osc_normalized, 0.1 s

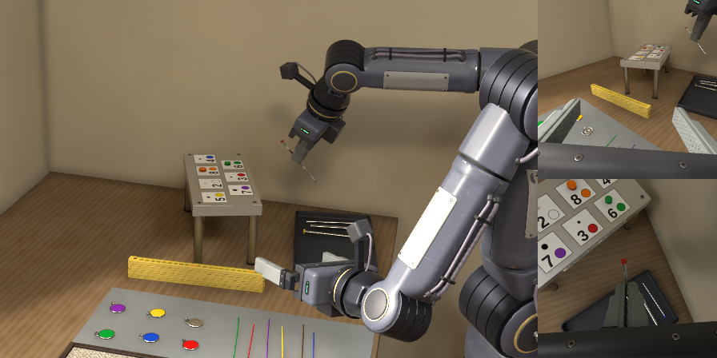R 567 125 175, 48 -9 -87, 29 -92 26, 2. L 316 375 140, 97 -17 -17, -20 -97 -15, 110. Camera -488 1219 760, 66 -64 -39, -68 -73 6

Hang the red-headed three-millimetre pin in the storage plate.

[0.048, 0.041, 0.048, 0.081, -0.175, -0.033, 1.00, 0.000, 0.000, 0.000, 0.000, 0.000, 0.000, -1.00]
